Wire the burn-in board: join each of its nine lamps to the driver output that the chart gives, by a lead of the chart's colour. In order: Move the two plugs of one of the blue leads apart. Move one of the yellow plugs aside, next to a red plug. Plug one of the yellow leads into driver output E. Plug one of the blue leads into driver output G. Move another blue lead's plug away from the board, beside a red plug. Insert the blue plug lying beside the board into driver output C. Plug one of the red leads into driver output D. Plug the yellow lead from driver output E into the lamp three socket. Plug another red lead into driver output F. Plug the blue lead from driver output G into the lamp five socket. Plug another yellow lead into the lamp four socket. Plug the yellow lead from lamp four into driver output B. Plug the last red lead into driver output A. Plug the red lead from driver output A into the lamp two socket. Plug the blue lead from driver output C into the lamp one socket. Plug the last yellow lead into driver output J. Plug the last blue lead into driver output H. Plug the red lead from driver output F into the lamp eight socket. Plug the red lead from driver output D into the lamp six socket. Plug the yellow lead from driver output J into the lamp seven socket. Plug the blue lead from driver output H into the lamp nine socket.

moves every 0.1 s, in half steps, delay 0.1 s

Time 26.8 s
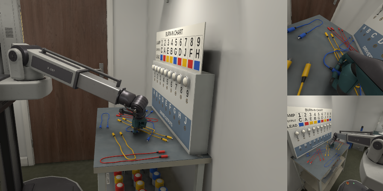C513 R491616519490599500511501599000t518538604i520557602m507532570r492529565l483531557e475559498

Rt503520485i502486491
R500502500500498500500t503515490i502489494
Rt501505497i500496498r500500499
Rt500499500i501500500r500501500
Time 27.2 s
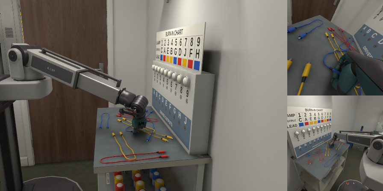C513 R491616519490599500510501600000t518538604i519557603m507532570r492529565l483531557e475559498

Ri501500500r499500500
Rt500499500i501500500r500500499
Rt500499500i500500499r500500499
Rt500497501i499502500
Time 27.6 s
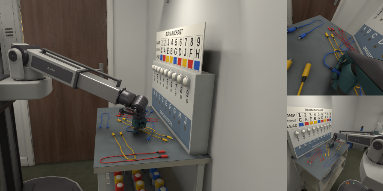C513 R491616519490599500510501600000t517537604i520559603m507532570r492529565l483531557e475559498

Rt500492500i499506501m500501505r500500503l500500503
Rt500491501i498508502m500502509r500499505l500500505
Rt499491501m500502509r499501509l499501509
Rt500494500i499503501m500503508l500500506
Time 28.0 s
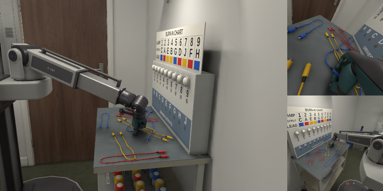C513 R491617519490599500510501600005t517529604i519565604m507534576r492528569l483531560e475559498

Rt500496500i499502501l500500503
Rt500499500i499501501m499502507r500502504l500501506
Rt500502499i500499500
Rt501508498i501494498m500499500r500500499l500501502
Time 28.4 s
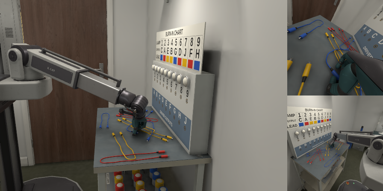C513 R491617519490599500510501600011t517525604i518566604m506536585r492531576l482531568e475559498

Rt501512496i502489495m500498496r500499496l501500497
Rt501512496i502489495
Rt500497502i499506503m500501503r500501502l500501502
Rt499494502i498510505m500501503l500500504
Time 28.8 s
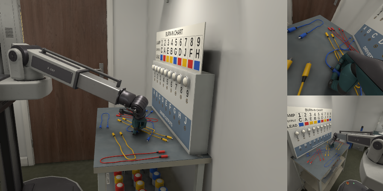C513 R491617519490599500510501600000t518535601i519557601m506534582r492530574l483531566e475559498

Rt500493503i498511505m500501503
R500500500t500497501i499506502m500501502l500501502
Rt500500501l500501501
Rt500501500i499504502
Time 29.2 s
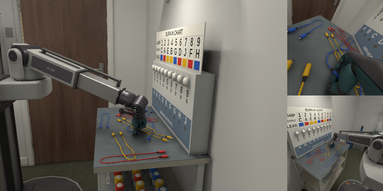C513 R491616519490599501510500600008t518528604i518566605m506536586r492532578l482532570e475559498

hold
hold
hold
hold
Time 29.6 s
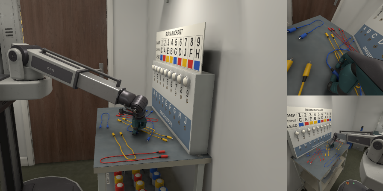C513 R491616519490599501510500600008t518529604i518566605m506536587r492532578l482532570e475559498

R502482500500506500500
R506462496500514500500
R512454486500530500500i500499500
R517462477500548500500
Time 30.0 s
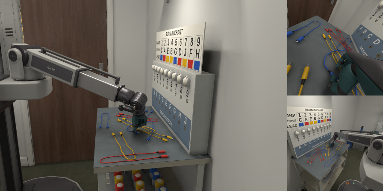C513 R492611519490599501517500599009t518529604i517569606m506537587r492532578l482532570e473556498

R523472471500562500500i501498499
R525480467500570500500i500498499
R525486465500572498500
R525490467500574498500
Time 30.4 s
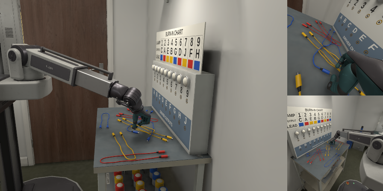C513 R496606512491599506559501581008t518529604i518567605m506536587r492532578l482532570e466550494

R525492467500574498500
R525492467498574498500
R525494467498574498500
R525494467498574498500
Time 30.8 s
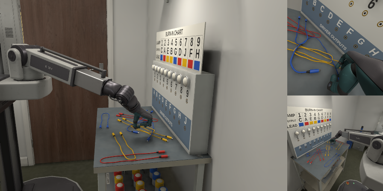C513 R502603505495599510592501539008t518529604i518566605m506536587r492532578l482532570e458548495

R525496469498572500500
R525502471498570500500
R521518475498562498500
R517532479498552498500
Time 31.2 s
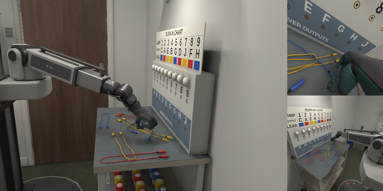C513 R507603499500599511599501489008t518529604i518566605m506536587r492532578l482532570e456547500

R512540488498532498500
R508542496498514500500
R502530500
R502510500498502500500
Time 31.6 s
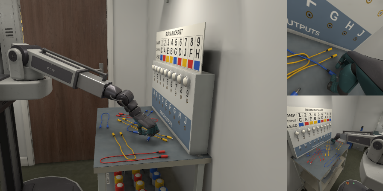C513 R509611496503599510595501469008t518529604i518566605m506536587r492532578l482532570e457553504

hold
hold
R502504500
R502512500
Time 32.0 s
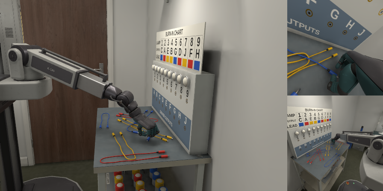C513 R509612496503600510595500468008t518529604i518566605m506536587r492532578l482532570e457554504

R502522500t500501500i500499500
R502528500t500502499i501497499m500500499
R504526500t500501500i500499500m499500500
R502520500i500499500m499500500
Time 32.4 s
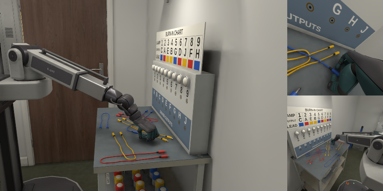C513 R509616496503600509595500468006t518530604i518565605m506536587r492532578l482532570e458558504

R500518500500500500500t500504498i500496498m500499498r500499497l501500499
Rt501510496i502490495m501498496r500499496l501499496
Rt502516493i503485492m501498496r500499496
R502512500t501515495i502487494m500498496r500499496l501499496
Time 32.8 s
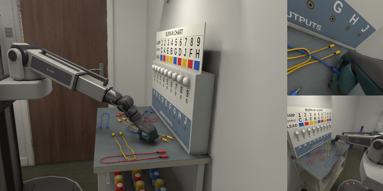C513 R509618496503599509595500468000t518534600i519558601m506535584r492531576l482532567e458559504

Rt501512498i501493498m500498496r500499496l502500496
Rt500507500i499498501m500499496r500499496l502500496
R504512500t500501502i498502502m500499496r500499496l501500496
Rt500497502i499504502m500499496r500499496l500499496
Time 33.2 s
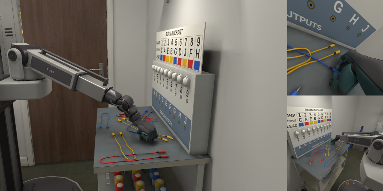C513 R509617496503600509595500468000t518537602i520558602m507533579r492530572l484531562e458559504

Ri499503502m500500498r500500497l500500501
Rm500501503r499501502l500500505
Rm500502506r499501504l499501507
Rm500502506r499501505l499501506
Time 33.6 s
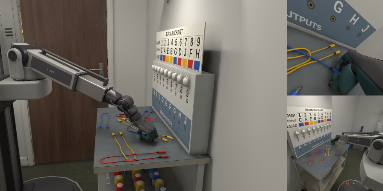C513 R509617496503600509595500468000t518535601i519558602m507533578r492530571l483531563e458559504

hold
Rt500500502m500501503r500500502l500501503
R502514500t500502501i500500501m500500501r500500499
Rt500505501i500497500m500499496r501499496l501500498
Rt501506499i501495498l502500496
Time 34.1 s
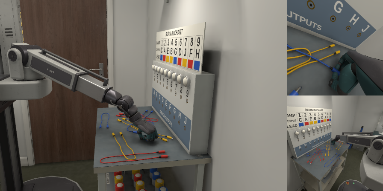C513 R509617496503599509595500468000t518536601i519558602m507535584r491531576l482532568e458559504

Rm500498496r500499496
Rt501506499i501494498m500499496r500499496l501500496
Rm500499496r500499496l501499496
Rm500499496r500499496
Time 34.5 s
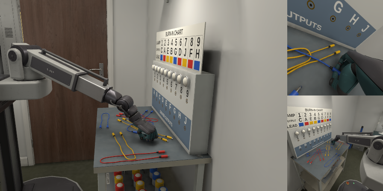C513 R509617496503599509595500468000t518537601i519558602m507533578r492529571l483532562e458559504

Rm500499496r500499496l500500496
R502500500500498500500t501508497i502492496m500499496r500500496
R504494498500488500500t502513494i503487493m500500497l500500499
R504488498500478500500t502516490i503484489m500500498r500500497
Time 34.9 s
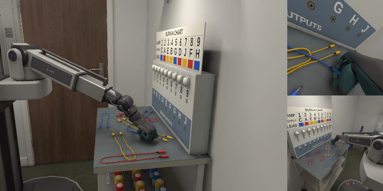C513 R509617496503600509595500470000t518538603i520559603m507532573r492528566l483531558e457559504

R500482496500464500500t502518489i503483489m500501498r500500497l501500500
R498482496500452500500
R500486496500444500500
R500490496500440502500t503519487
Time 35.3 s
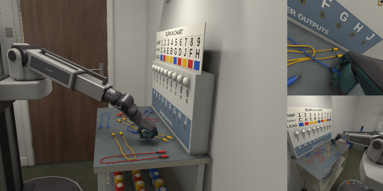C513 R509614495500600510600500498000t517538604i520557602m507533570r492528565l483531557e458557497

R500492496500440502500
R500494496502438500500
R500496496502438500500
R500498498502438502500
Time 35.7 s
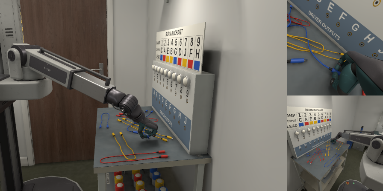C513 R508612495496600509591500541000t517538604i520557602m507533570r492528565l483531557e464555487

R498500498500438502500
R498500496500438502500
R498500496502438502500
R500502498502438502500
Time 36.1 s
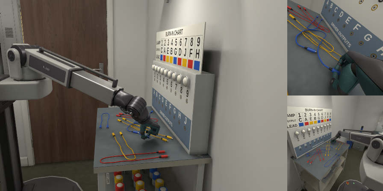C513 R507612494493600506564500577000t517538604i520557603m507533570r492528565l483531557e473555478

R500506498500440502500
R500508498500442502500t504519485i503485490
R498510500500448502500
R498512500500458502500
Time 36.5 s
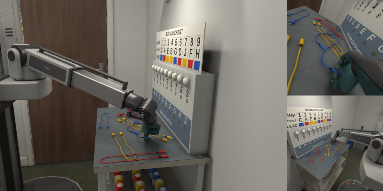C513 R507613493491600503526499597000t517538604i519557603m507533570r492528565l483531557e485557474

R498518500500470502500
R500520500500480502500
hold
R502504500
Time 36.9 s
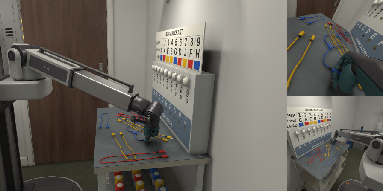C513 R506617493490599501506499600000t518538604i519557603m507533570r492528565l483531557e491560474

hold
hold
R502500500
hold
hold
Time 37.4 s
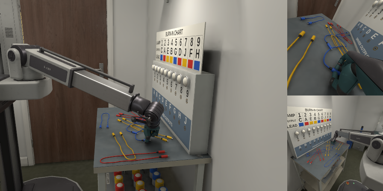C513 R507617493490599501506500600000t518538604i519557603m507533570r492528565l483531557e492560474

hold
Rt503516488i503488493
Rt501507496i501495498r500500499
Rt500499500i501500500r500500499
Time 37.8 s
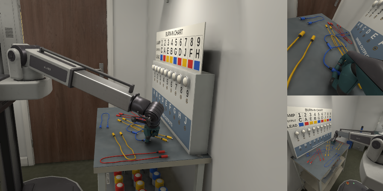C513 R507617493490599501506500600000t518538604i519557603m507533570r492528565l483531557e492560474

Ri500500499r499500500
Ri500500499r499500500
Rt500499500r500500499
Rt500497500i500502500r500500499
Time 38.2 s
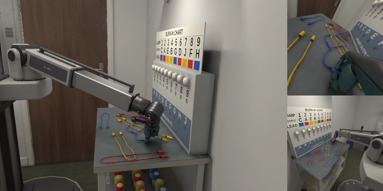C513 R507616493490599501506500600000t518537604i519559603m507533570r492528565l483531557e492560474

Rt499493499i499506501m500500503r500500503l500500502
Rt499491501i498508502m500501510r500500505l500499506
Rt500495501m500502511r499502509l499501507
Rt500499500i499502501m500500507l500500507
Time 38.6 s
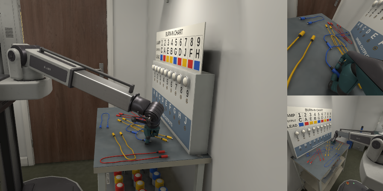C513 R507617493490599501506500600004t517530604i518564604m507533574r492528568l483531559e492560474

Ri500501501m499501505r499502505l499502508
Rt501500500m499501504r500501503l500500502
Rm500503504r500501503l500501502
Rm500501503l500501502
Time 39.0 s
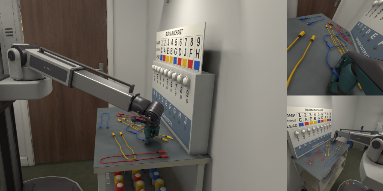C513 R507616493490599501506500600006t517529604i518566605m506534583r491531576l482532567e492560474

R500500502m500501502l500501504
R500484504
R504466506498504498500m500501501
R514456514498520496500
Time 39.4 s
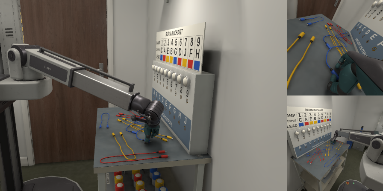C513 R507614493490599501506500600008t518529604i518567605m506536586r491531579l482532570e492559474

R525456525500536496500i500499500
R535466535500552494500
R543476543498562490500
R554484548496566490500
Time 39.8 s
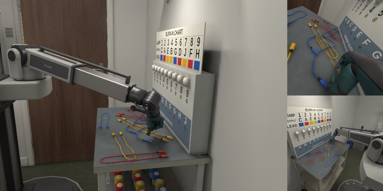C513 R513606499494600502535500594008t518529604i518566606m506536587r491531579l482532570e488551479

R562488550496566490500
R561506542496554492500
R551526532498536494500
R533540517498520498500
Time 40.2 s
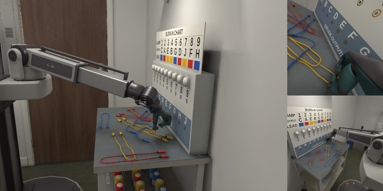C513 R525605508499600500570500571008t518529604i518566606m506536587r491531579l482532570e485549492

R514540508
R504526502
R502512502500500498500
hold
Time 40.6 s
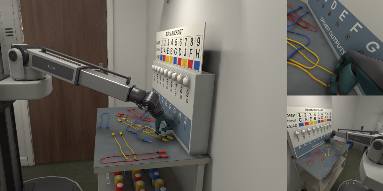C513 R528612510500600500574500567008t518529604i518566606m506536587r491531579l482532570e487555496

R500500500
hold
hold
R502504500
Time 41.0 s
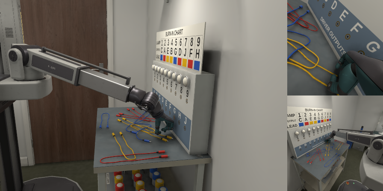C513 R528612510500600500574500567008t518529604i518566606m506536587r491531579l482532570e487555496

R502512500
R500520500t500501500
R500524500
R502522500t499503499i500497499
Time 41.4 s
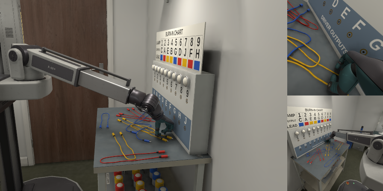C513 R528615510500600500574500567008t518529604i518566606m506536587r491531579l482532570e487557496

R502520500t500503498i501496498m500500499r500500499l501500500
R500516500t500508497i501492497m500498496r500499496l501499497
Rt501515494i503486494l501499496
R500510500t502520491i504483491m500498496r500499496l501499496
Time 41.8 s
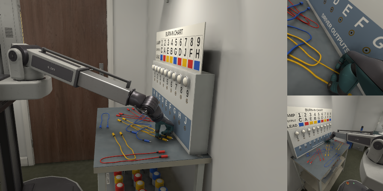C513 R528617510500600500575500567003t518531603i519561603m506535584r491531577l483532568e487560495

Ri502488493m500498496r500499496l501499496
Rt501514495i501496499m500498496r500499496l502500496
R504508506t499494504i497513508m500503505r500501503l499501503
Rt499493504i498512507m500503507r500501503l499501504
